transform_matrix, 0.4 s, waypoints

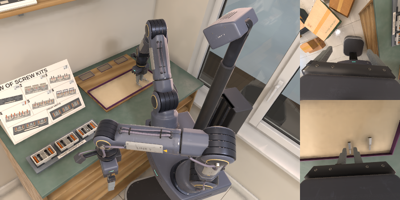R 39 -600 58, 0 0 -100, -91 -42 0, 21. L 429 117 319, 0 0 -100, 0 -100 0, 110. Base. Camera 535 535 1135, -33 -62 -71, -93 34 13
right matrix: 0.421 -0.907 -0.002 0.039 -0.907 -0.421 0.000 -0.600 0.000 0.002 -1.000 0.058; gripper: 0.021
left matrix: 1.000 0.000 -0.002 0.429 0.000 -1.000 0.001 0.117 -0.002 -0.001 -1.000 0.319; gripper: 0.110
base: 0.000 0.000 0.000

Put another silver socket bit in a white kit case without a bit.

right matrix: 0.426 -0.905 -0.003 0.040 -0.905 -0.426 0.003 -0.599 -0.004 0.002 -1.000 0.025
left matrix: 1.000 0.000 -0.001 0.429 0.000 -1.000 0.000 0.117 -0.001 0.000 -1.000 0.319
base: 0.000 0.000 0.001
